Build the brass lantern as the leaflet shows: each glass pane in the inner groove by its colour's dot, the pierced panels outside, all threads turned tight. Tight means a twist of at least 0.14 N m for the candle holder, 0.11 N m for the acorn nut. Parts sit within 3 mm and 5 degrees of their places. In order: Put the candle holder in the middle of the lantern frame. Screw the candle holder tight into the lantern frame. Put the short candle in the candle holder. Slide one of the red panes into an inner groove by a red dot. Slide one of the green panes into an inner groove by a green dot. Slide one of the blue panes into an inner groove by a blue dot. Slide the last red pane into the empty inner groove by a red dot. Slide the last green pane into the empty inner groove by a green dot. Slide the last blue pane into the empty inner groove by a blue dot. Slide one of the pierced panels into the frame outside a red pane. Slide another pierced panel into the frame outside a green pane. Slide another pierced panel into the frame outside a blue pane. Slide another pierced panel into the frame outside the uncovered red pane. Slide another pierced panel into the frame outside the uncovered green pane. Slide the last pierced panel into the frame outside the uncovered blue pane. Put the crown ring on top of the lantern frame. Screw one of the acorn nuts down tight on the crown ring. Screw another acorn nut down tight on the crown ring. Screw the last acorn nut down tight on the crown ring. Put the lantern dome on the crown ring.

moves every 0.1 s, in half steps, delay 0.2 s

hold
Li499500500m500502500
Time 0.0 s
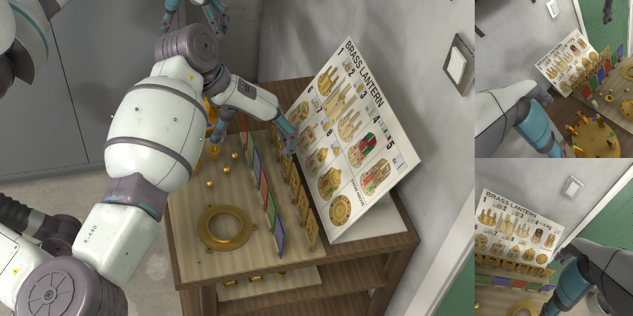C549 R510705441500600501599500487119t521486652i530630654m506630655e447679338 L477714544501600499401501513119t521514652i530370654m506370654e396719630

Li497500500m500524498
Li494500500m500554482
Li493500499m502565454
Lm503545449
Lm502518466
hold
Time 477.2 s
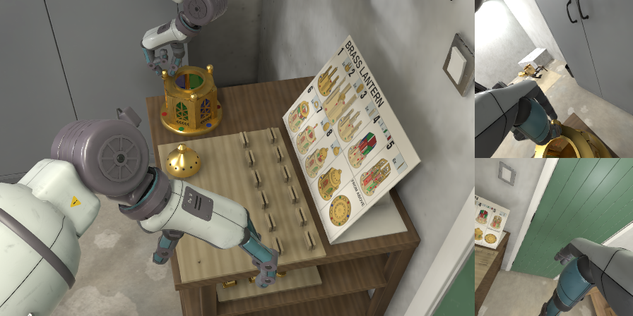C549 R493671352500600500599500486119t521486652i530630654m506630655e395632266 L458743538501600500599499489003t522458653i524426655m509445579e398643579

Lt500491497i501509497
Lt500490497i501511497
Lt500493498i501507498
L500498498500498500500t500498500i500502500
L498498498500494500500t501500500i501500500
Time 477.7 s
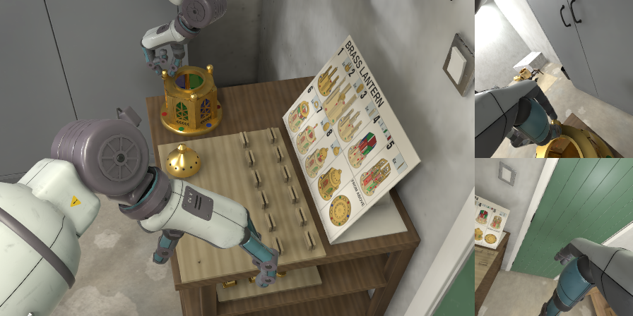C549 R493671352500600500599500486119t521486652i530630654m506630655e395632266 L458743538501600500599499486003t522459653i524426655m509445579e398643579

L498496500500486500500t500501500i500499500
L500496500500474500500
L500496500500458500500t500500499i500499500e489504506
L500500500500440500500t500503500i500496500
L500500502500418500500t500504500e463512523
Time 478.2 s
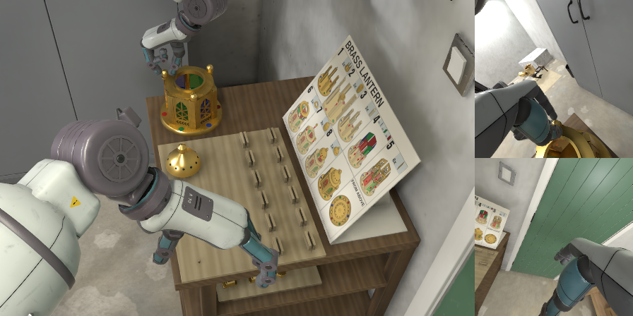C549 R493671352500600500599500486119t521486652i530630654m506630655e395632266 L458742538501600500600499507006t523460653i524424655m509445579e396643580

L500504502498400500500t499503500m500501505
L501500504498392498500i499499499m500500507e428510541
L499500504498392498500m500500507
L500496502498392498500i499500500m500499505e406500545
L498500500497394496500m500499504
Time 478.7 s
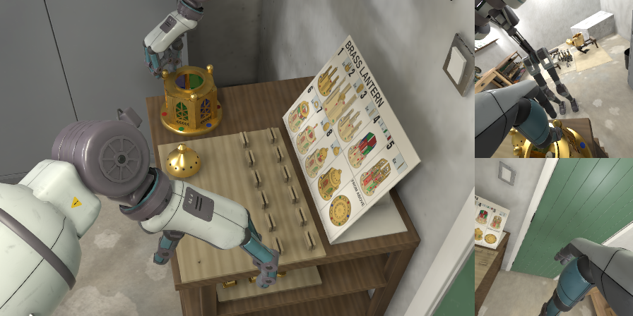C549 R494671352500600500599500486119t521486652i530630654m506630655e395632266 L459742538500600501556499583011t522464653i523420654m509445585e381646589

L500498502499398496500m500500503e397492540
L498500502497402496500m500500503
L498498502497408496500e413484525
L498498500497418496500m500500502
L500498500499428496500
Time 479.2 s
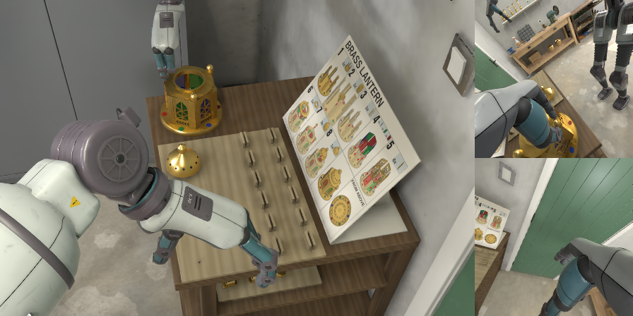C549 R493671352500600500599500486119t521486652i530630654m506630655e395632266 L459742539499600501466499594011t522464653i523420655m509445591e357644598

L498502500499438496500m500501502e459476509
L500498500499446496500
L500498498499452496500
L498500498502456498500e478496504
L498500500502458498500
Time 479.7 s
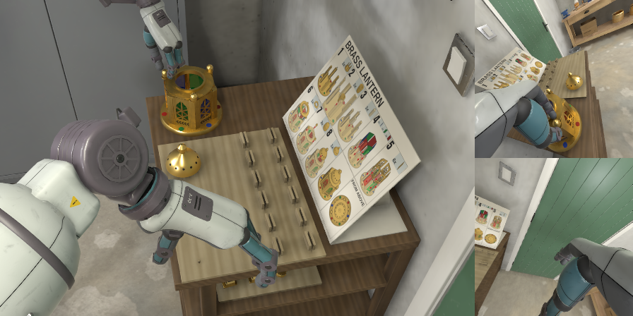C549 R493671352500600500599500486119t521486652i530630654m506630655e395632266 L459742539500600500423500564010t522464653i523420655m509446593e347638600

L498500500500458498500
L500500500500456498500
L500502498502450500500
L500500498502444500500
L500500500502440498500e504520499
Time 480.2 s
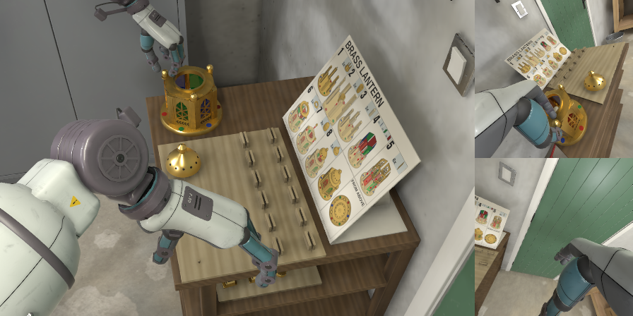C549 R493671352500600500599500486119t521486652i530630654m506630655e395632266 L458742539500600499404500527010t522464653i523421655m509446593e343642600

L500500500502432498500i500498500
L502500500502424500500i500499500
L500502498502414502500e565526487
L500500498502402500500
L500500498504396499500e607528471
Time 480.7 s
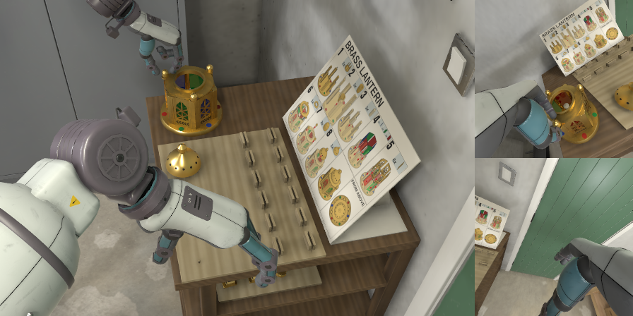C549 R493671352500600500599500486119t521486652i530630654m506630655e395632266 L458742539500600499407500463011t522464653i523420655m509446593e350649599

L500504498505394503500
L502500498503406504500e601528462
L499500496503428504500
L497502496503448506500
L495506497503458506500
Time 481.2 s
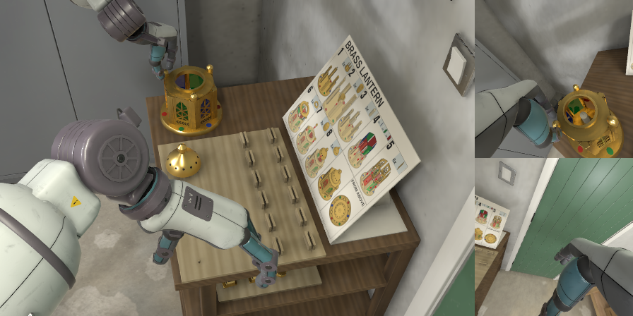C549 R494671352500600500599500486119t521486652i530630654m506630655e395632266 L458742539503600498472499404011t522464653i523420655m509446593e373656591

L498504498503470504500
hold
hold
hold
hold
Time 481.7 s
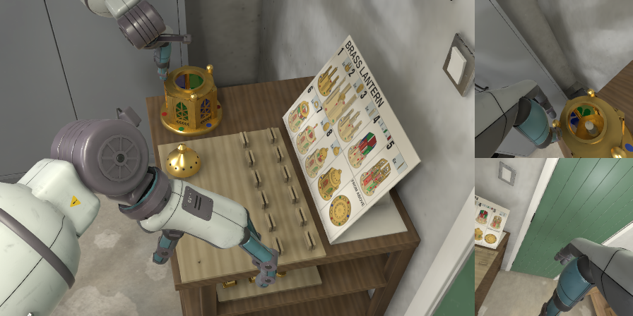C549 R493671352500600500599500486119t521486652i530630654m506630655e395632266 L458742539501600500500500400011t522464653i523420655m509446593e379660588

L500502500
hold
hold
L500502500
hold
hold
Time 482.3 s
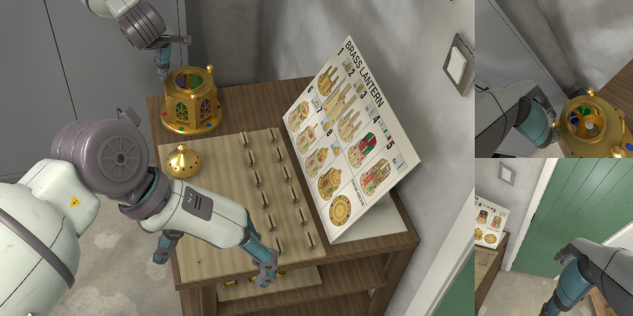C549 R493671352500600500599500486119t521486652i530630654m506630655e395632266 L458743539500600500499500400011t522464653i523420655m509446593e379660588

Lt500501500i500501500
L502498500t500498500i501504500
L502498500500504498500t500496500i501505500e498490502
L500498500500508498500i501505500
L498500500500514500500t500497500i500504500
L498502500500524500500t500497501i500501500
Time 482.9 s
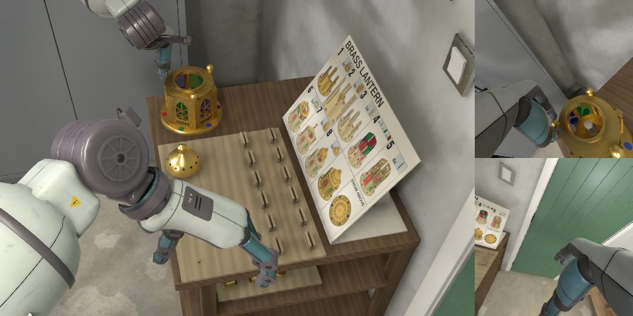C549 R493671352500600500599500486119t521486652i530630654m506630655e395632266 L458742539501600500496500400006t522461653i524424655m509446593e379658589

L500500500500538500500t500499500i500503499
L500500500500554500500t500494498i501509497m500500497
L500500502498570500500t501489496i502514496m500501496e438472529
L500498502498588498500t500488496i502514496m500501496
L500498500498600498500t500487496i502514496m500500496e396468534
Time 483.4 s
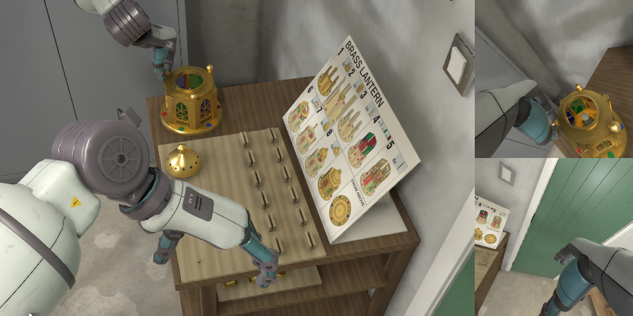C549 R494671352500600500599500486119t521486652i530630654m506630655e395632266 L458743539500600500448500415003t522460653i524427655m509446590e369654593

L498498500498602498500m500500496
L498498500498600498500m500500496e408470522
L498500500497590496500m500500496
L500498502495580497500
L500498502496570499500m500500496e470470505
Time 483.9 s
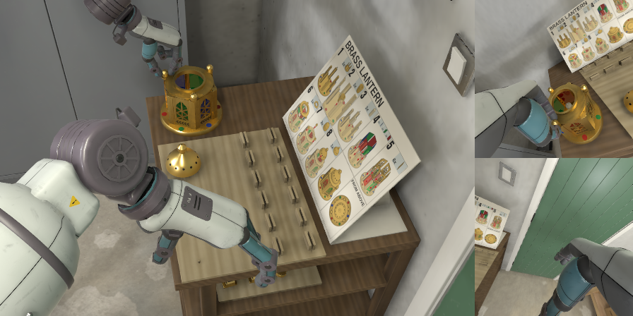C549 R493671352500600500599500486119t521486652i530630654m506630655e395632266 L458743539500600501401500488002t521459652i524426655m509446583e347647600

L500500502496560501500
L500500502498554500500
L500498502498550500500m500499498e510466500
L500498502498544500500e522460496
L500500502498540500500
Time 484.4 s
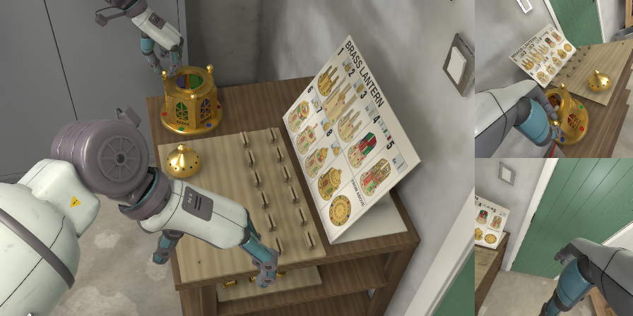C549 R493671352500600500599500486119t521486652i530630654m506630655e395632266 L459742539501600500407501537002t521459653i524427655m509446580e345639600

L502498502498540500500e516496497
L502500502500544500500e504526501
L502500502500546500500e502546500
L502498502498550502500
L502500502498558502500
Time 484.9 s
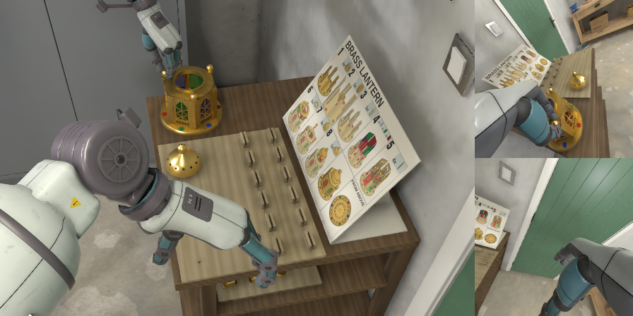C549 R493671352500600500599500486119t521486652i530630654m506630655e395632266 L459742539502600501432501573003t522459653i524426655m509445579e348641600

L502500500498568500500
L502500500500578500500
L502500500500586502500
L502500500500594502500e591514472
L502500500500600502500
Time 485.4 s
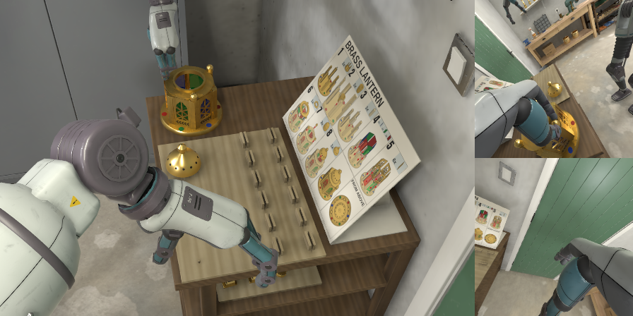C549 R493671352500600500599500486119t521486652i530630654m506630655e395632266 L459742539502600500488500599003t521459652i524426655m509445579e360648597

L504498499503604504500e605502459
L504500499503608504500
L502500498503608504500e596492455
L502498498503608504500e587478454
L502498498504610501500e578470456
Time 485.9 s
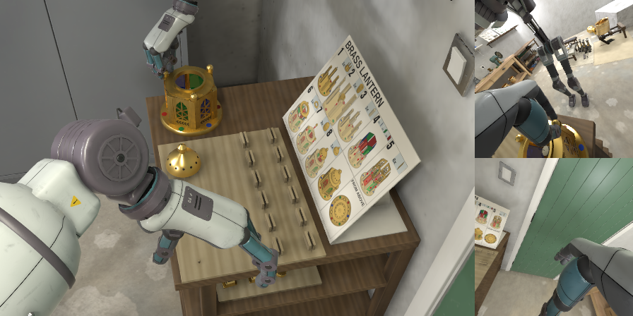C549 R493671352500600500599500486119t521486652i530630654m506630655e395632266 L458743538503600499576499565003t521459652i524426655m509445579e384649587

L502498498504602501500
L502498498504570501500
L502498498502538502500e522488486
L502498500502524502500
L502498498502520502500
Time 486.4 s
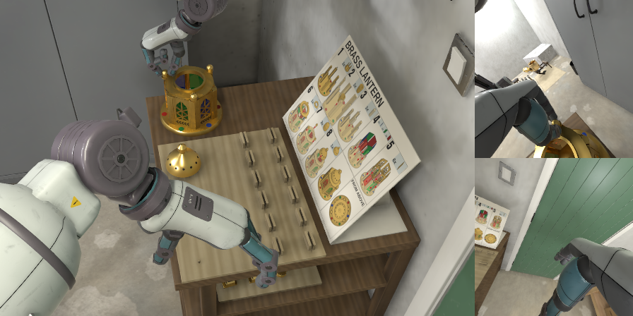C549 R493671352500600500599500486119t521486652i530630654m506630655e395632266 L458743538502600499600498496003t522459652i524426655m509445579e396644580

L502498498502512500500
hold
hold
Lt501492498i502510497m500499500
L500498498500496502500t500498499i500503499m500499500
L500496498500488502500t500501500i500499500m500501500
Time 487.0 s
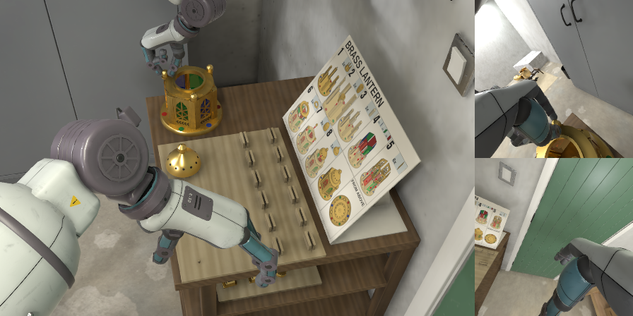C549 R493671352500600500599500486119t521486652i530630654m506630655e395632266 L458743538502600499599498486003t521459652i524426655m509445579e397643579

L502494500500478500500m500501500
L502496500500462500500t500501500i500499500
L500498500500444500500e480508514
L500500500498420500500t500504500i500497500
L500500502498402498500t500503500i499496500e447512532
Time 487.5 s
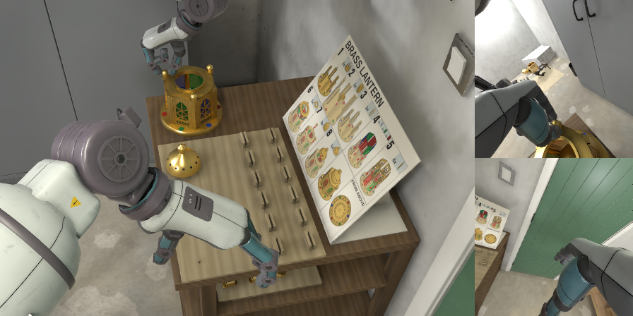C549 R493671352500600500599500486119t521486652i530630654m506630655e395632266 L458742538501600500599499516005t521460652i524424655m509445579e395645581

L501502504498394498500m500500502
L500498502498392498500i499498499m500503505e418506543
L498502500498392498500m500501508
L500498502498394498500t500501501m500500505e400498544
L498500502495396497500m500500503
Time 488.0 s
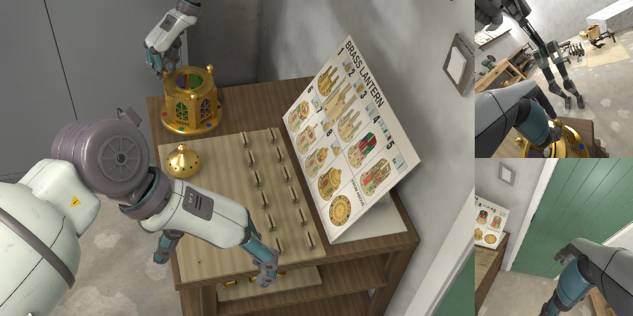C549 R493671352500600500599500486119t521486652i530630654m506630655e395632266 L459742538501600501542498591009t521463652i523420655m509447584e376647591

L498498502497400496500m500500503e400488534
L496500503497408496500
L498498500497416496500m500500503e424480519
L498500500497426496500m499500503
L500498500499436496500
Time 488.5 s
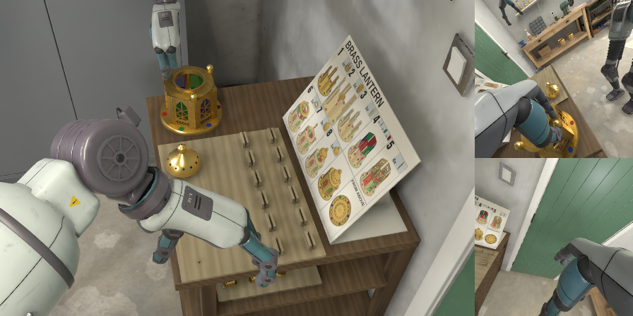C549 R493671352500600500599500486119t521486652i530630654m506630655e395632266 L459742539500600501461499592010t521464653i523419655m509447589e354644598

L498500498500446498500m500499502e469474507
L500500498500452498500m500499502
L500500500500454498500m500499502e478494504
L498498500502456498500
L498500498502456498500
